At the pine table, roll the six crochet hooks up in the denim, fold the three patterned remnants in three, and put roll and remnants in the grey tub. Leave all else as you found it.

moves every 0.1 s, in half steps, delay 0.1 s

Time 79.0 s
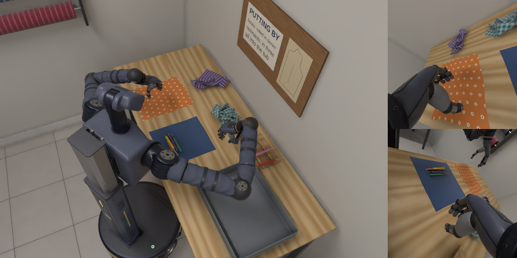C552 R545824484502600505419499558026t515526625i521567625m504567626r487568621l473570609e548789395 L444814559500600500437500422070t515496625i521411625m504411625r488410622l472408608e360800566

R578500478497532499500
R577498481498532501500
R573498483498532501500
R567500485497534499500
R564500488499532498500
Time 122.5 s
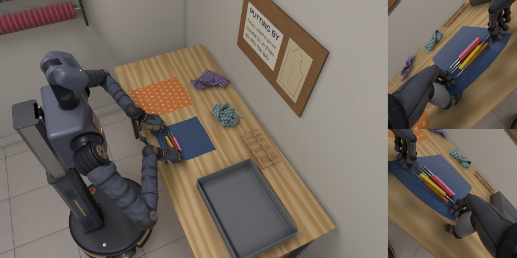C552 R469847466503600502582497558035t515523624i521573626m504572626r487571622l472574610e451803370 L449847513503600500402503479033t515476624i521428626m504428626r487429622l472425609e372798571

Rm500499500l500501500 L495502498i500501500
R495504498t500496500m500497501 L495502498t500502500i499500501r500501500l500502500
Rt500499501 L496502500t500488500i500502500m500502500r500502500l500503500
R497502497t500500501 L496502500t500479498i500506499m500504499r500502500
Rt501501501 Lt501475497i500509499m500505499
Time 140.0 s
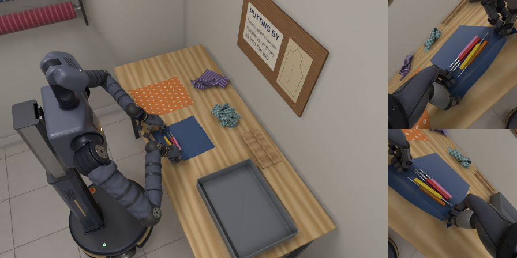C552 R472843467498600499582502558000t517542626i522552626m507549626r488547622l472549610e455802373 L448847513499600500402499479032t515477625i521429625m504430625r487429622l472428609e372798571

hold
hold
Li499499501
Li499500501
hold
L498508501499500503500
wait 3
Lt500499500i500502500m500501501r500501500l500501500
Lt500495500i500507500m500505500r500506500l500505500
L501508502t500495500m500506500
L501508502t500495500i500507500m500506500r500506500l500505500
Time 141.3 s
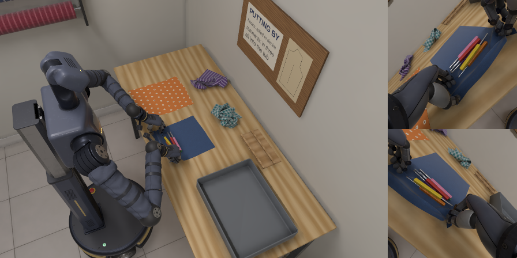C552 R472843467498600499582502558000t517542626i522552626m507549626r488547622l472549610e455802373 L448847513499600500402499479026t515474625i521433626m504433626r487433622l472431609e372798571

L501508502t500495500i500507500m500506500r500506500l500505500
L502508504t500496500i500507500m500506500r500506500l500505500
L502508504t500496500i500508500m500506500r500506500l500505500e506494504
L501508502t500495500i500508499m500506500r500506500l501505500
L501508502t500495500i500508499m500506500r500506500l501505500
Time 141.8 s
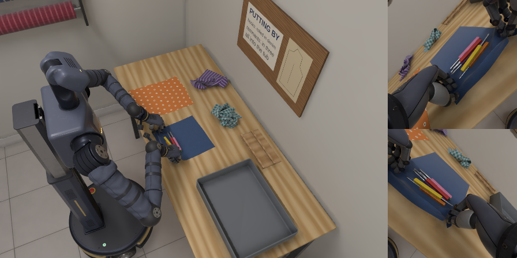C552 R472843467498600499582502558000t517542626i522552626m507549626r488547622l472549610e455802373 L449847513499600500402499479009t515467625i521443626m504443626r487442622l472438609e373798571

L502508504t500495500i500507499m500506500r500506500l500505500
L503508503t500494500i500506499m500505500r500506500l500505500
L503508503t500494500m500505500r500506499l500505500
L504508505t500496499i500502499m500501500l500507500
Lt501482494i499510496m500504498
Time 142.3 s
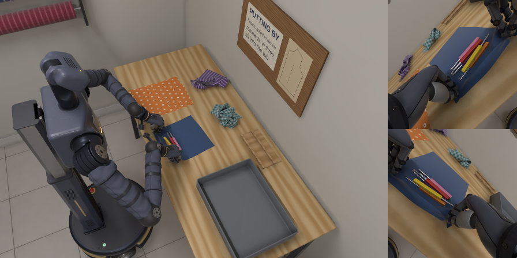C552 R471843467499600499582502558000t517542626i522552626m507549626r488547622l472549610e455802373 L450847513498600499402498479000t515463626i521451625m504451626r487452622l472447609e374797571

Lt503470487i498516493m501507496
Lt505461480i498520490m501510495
hold
hold
hold
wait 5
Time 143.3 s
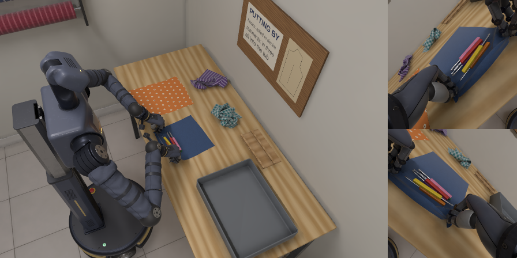C552 R472843467498600499582502558000t517542626i522552626m507549626r488547622l472549610e455802373 L450847514498600500402498479000t514459624i521452625m504452625r487453621l472451609e374797571

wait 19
L499504503
R500498500 L499500503
R500496500 L499494503t506466482
R501494502 L498488501
R500494500 L498482501
R500494500 L500482500
R502494499 L499484498m501510494
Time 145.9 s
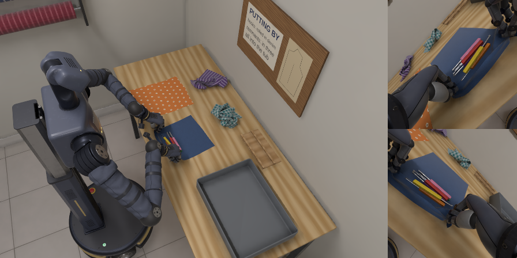C552 R472842467498600499582502558000t517542626i522552626m507549626r488547622l472549610e456802373 L450845514498600500402498479000t513454623i521453625m504452626r487453621l472451609e375797572

R500496500 L499484498
R500496500 L500486500
L500490500t503505502i500497501m501497500r500496500l500496500
R500498500
L500498500t503502501i500499500m501499500
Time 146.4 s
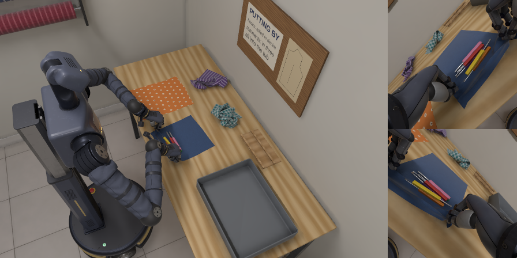C552 R472841467498600499582502558000t517542626i522552626m507549626r488547622l472549610e456801373 L450841514498600500402498479000t512455623i521451625m503452625r487452621l472450609e375796572

Lt503488496i499508497m501503498
Li499507497
Lt503494498i499504498m501502499
Lt502501500i500501500m500501500
Lt502500499m500501499
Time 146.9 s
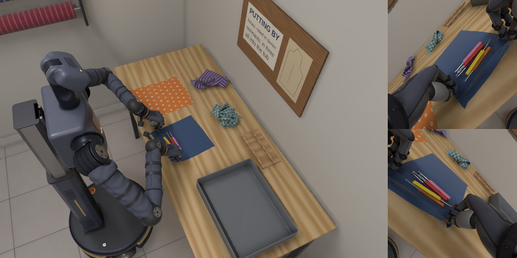C552 R472841467498600499582502558000t517542626i522552626m507549626r488547622l472549610e456801373 L450841514498600500402498479000t513455623i521449626m504449626r487449621l472447609e375796572

hold
Li500502499
hold
hold
Lt501497499m500501500
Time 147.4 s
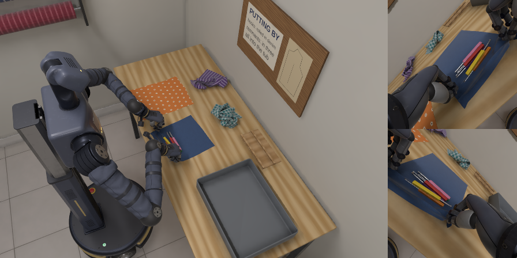C552 R472841467498600499582502558000t517542626i522552626m507549626r488547622l472549610e456801373 L450841514498600500402498479000t513458623i522451625m504450625r487449621l472447609e375796572

Lt501497499
hold
Li500499500
Lt501497499
hold
Lt501498499i501498500
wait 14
Li501497500
hold
Lt500498499
Lt500502500i501494502m500498500r500497501l500497500
L497502499500498500500t500512501i501485503m500487502r500490501l497489501
L497502497500496500500t500522501i502477502m499476503r500479501l500479500
L496502495500494500500t500522501i501477500m500484500r501484500
L495502493499492498500t501513500i499485498m501488498r501491499l501489499
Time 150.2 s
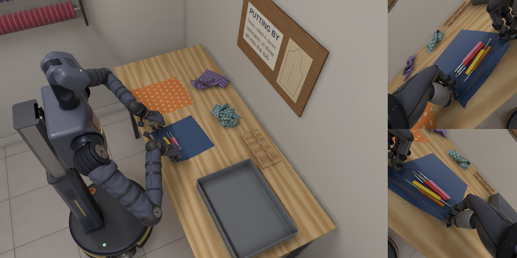C552 R472841467498600499582502558000t517542626i522552626m507549626r488547622l472549610e456801373 L450841514498600500403498477017t513470624i524438628m503437627r487438622l470435610e375796572

L493502494499492498500i498493498m501495498r500494499l501494499
L493504494500492500500
L494504496502492499500t501500500i499500499
L493504494502492499500
L493502494500492500500
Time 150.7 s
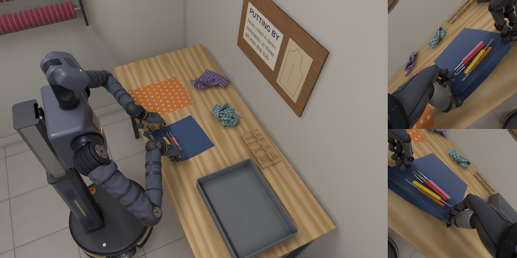C552 R472841467498600499582502558000t517542626i522552626m507549626r488547622l472549610e456801373 L448842512499600500405499470043t514483624i522424626m504425625r488425621l472422609e375799569

L493504494500492500500t500499500
L494504496500492500500i499501500
L497506497
L499508498
L500512500
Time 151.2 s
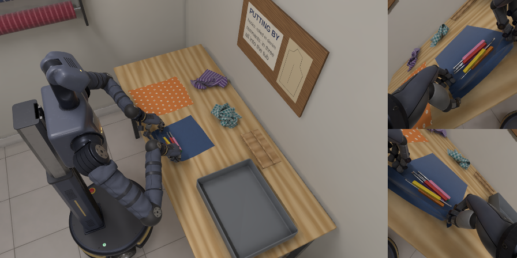C552 R472841467498600499582502558000t517542626i522552626m507549626r488547622l472549610e456801373 L447843511499600499407499464042t515482624i521425625m504425625r488425621l472422609e375801567

L500514500
L500514500
L499512498
L499510498
L500508500
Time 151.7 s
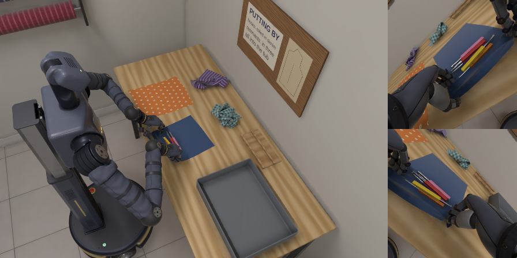C552 R472841467498600499582502558000t517542626i522552626m507549626r488547622l472549610e456801373 L447846511499600500407499464041t515482624i521425625m504425625r488425621l472422609e374802567

L500506500
L498508501
hold
L498508501
Lm500499501
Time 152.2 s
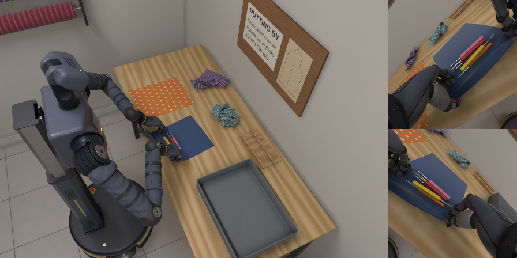C552 R472841467498600499582502558000t517542626i522552626m507549626r488547622l472549610e456801373 L447847511500600500407500464041t515482624i521426625m504426625r488425621l472422609e374802567

hold
Li501499500
Lm500498501
Li501498500
hold
Li500498501m499498501
Lr500501500l500502500
L500508500t500496501i500504501m500504501r500505500l500506500
L503508501500500500500i500505500l500506500e503496503
L503508503t500495500i500506500m500505500r500505500l500506500
L503508503t501494500i500506500m500505500r500505500l500505500
L504508505i500506500m500505500r500505500l500505500
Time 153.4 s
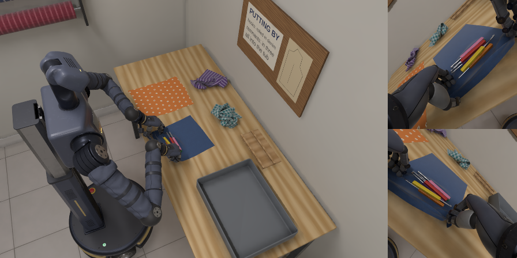C552 R472841467499600499582502558000t517542626i522552626m507549626r488547622l472549610e456801373 L447847511501600500407501464034t514480625i521431626m504430625r488431621l472430609e374802567

L506508504t501494500i500506500m500505500r500505500l500505500
L506508504t500493500i500506500m500505500r500505500l500505500
L506508504t500492499i500506499m500505500r500505500l500504500
L507510506t500490499i500507500m500505500r500505500l500504500
L508510508t501489499i500506500m500505500r500505500l500504500
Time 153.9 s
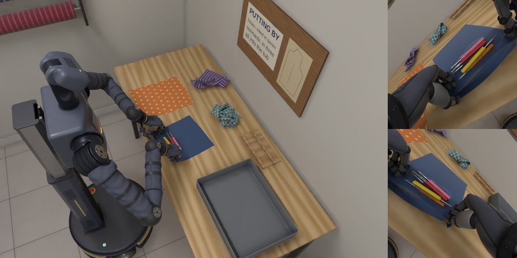C552 R472841467499600499582502558000t517542626i522552626m507549626r488547622l472549610e456801373 L449847511500600499407500464022t514477625i521440625m504438625r488439621l472437609e375802567

L508508508i500505500m500505500r500505500l500504500
L507508506t501491499i500506499m500505500r500505500l500504500
L507508506502498499500t500491499i500506499m500505500r500505500l500504500
L507508506t500491499i500505500m500505500r500505500l500505500
L509508507t500491499i500504500m500505500r500505500l501505500
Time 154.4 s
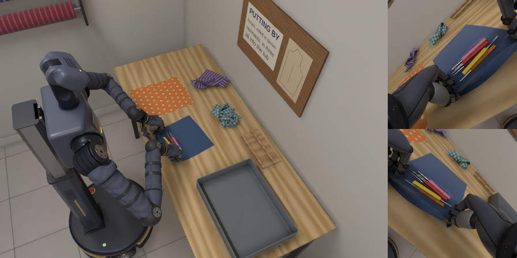C552 R472841467499600499582502558000t517542626i522552626m507549626r488547622l472549610e456801373 L450847512500600500407500464006t515469625i521449625m504446625r487447622l472444609e376801567

Lt500491499i500504499m500505500r500505500l501505500
L504508505t500491499m500505500l500505500
Lt500490499l500503500
L502510504t500489499
Lt501486496i499504499m500503499
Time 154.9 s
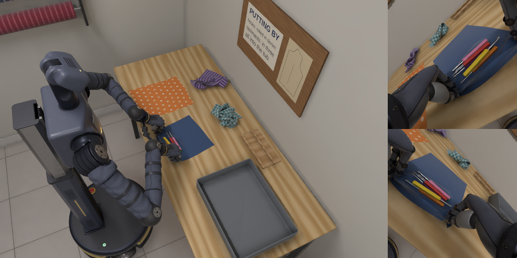C552 R472841467499600499582502558000t517542626i522552626m507549626r488547622l472549610e456801373 L451847512500600500407500464000t514466627i521453625m504452626r487453622l472451609e377801567

Lt503472489i498511495m501507496
Lt505460481i497518491m501510494
Lt506458479i498520490m501510494
Li499520490
hold
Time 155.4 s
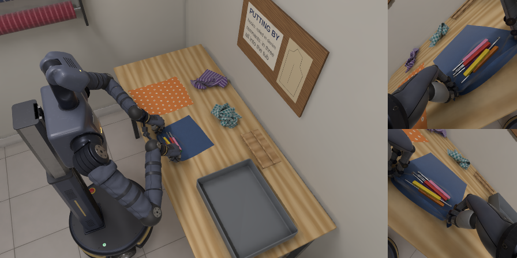C552 R472841467499600499582502558000t517542626i522552626m507549626r488547622l472549610e456801373 L451847513500600500407500464000t515464626i521453625m507452626r487453622l472451609e377801567

L501510502
hold
L501506502
R501498502 L499502503
L499496503
R500496500 L498488501
R500496500 L497482499
R500496500 L497482499
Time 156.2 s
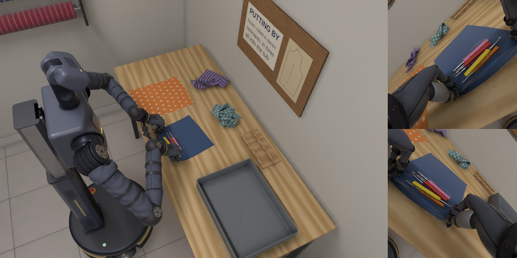C552 R472840467498600499582502558000t517542626i522552626m507549626r488547622l472549610e456801373 L451846513500600500407500464000t515464626i521453625m507452626r487453622l472451609e377801567

R500496500 L498484501
R500496500 L500484500
R500496500 L499482498
R500496500 L497482499
L497486499
